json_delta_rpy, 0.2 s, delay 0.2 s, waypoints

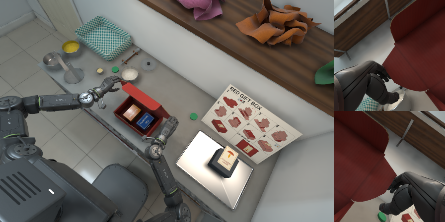R 558 -81 143, 71 10 -70, 71 -4 71, 35, tips 13 15 105, 16 63 105, 3 63 105, -11 64 102, -23 66 92. L 576 284 145, 69 -17 -70, -71 2 -71, 36, tips 13 -15 104, 16 -64 105, 3 -64 106, -10 -64 102, -23 -66 92. Base. Camera 257 -178 967, 38 16 -91, 55 -83 8

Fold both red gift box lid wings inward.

{"right": {"position": {"x": -24.9, "y": 19.5, "z": 0.0}, "rotation": {"roll": -0.2, "pitch": -0.1, "yaw": 0.6}, "grip": 0.45, "thumb": {"thumb_x": -0.1, "thumb_y": 0.1, "thumb_z": 0.0}, "index": {"index_x": 1.8, "index_y": -0.2, "index_z": -0.2}, "middle": {"middle_x": -0.2, "middle_y": -1.2, "middle_z": 0.2}, "ring": {"ring_x": 0.0, "ring_y": -0.1, "ring_z": -0.2}, "little": {"little_x": 0.0, "little_y": 0.8, "little_z": -0.4}}, "left": {"position": {"x": -25.0, "y": -16.6, "z": 0.0}, "rotation": {"roll": 0.2, "pitch": 0.0, "yaw": -0.1}, "grip": 0.45, "thumb": {"thumb_x": -0.1, "thumb_y": -0.4, "thumb_z": 0.5}, "index": {"index_x": 1.7, "index_y": 0.2, "index_z": 0.1}, "middle": {"middle_x": 0.0, "middle_y": -0.1, "middle_z": 0.0}, "ring": {"ring_x": 0.0, "ring_y": 0.2, "ring_z": 0.0}, "little": {"little_x": 0.4, "little_y": -1.0, "little_z": -0.1}}, "base": {"forward": 0.3, "left": 0.5, "turn_left": 0.0}}
